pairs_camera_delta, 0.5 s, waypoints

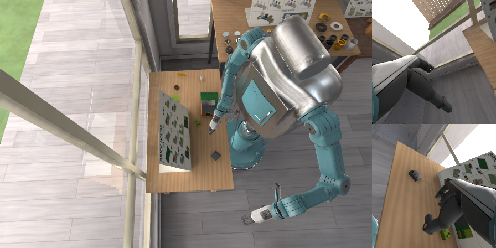R 182 30 1332, 2 37 93, -58 76 -29, 34, tips 15 13 110, 15 81 111, 6 43 75. L 318 417 957, 3 37 93, 89 -43 15, 96, tips 15 12 123, 21 -106 124, 4 -106 125. Base. Camera 1332, -2 -37 -93

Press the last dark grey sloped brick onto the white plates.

R: position x=+4 y=+88 z=-19 rotation rx=-0.7 ry=-14.1 rz=-36.3 grip=+1 thumb thumb_x=+0 thumb_y=+0 thumb_z=+0 index index_x=+0 index_y=+1 index_z=+0 middle middle_x=+0 middle_y=+0 middle_z=-1 | L: position x=+0 y=+0 z=+0 | base forward=+0 left=+0 turn_left=+0.0
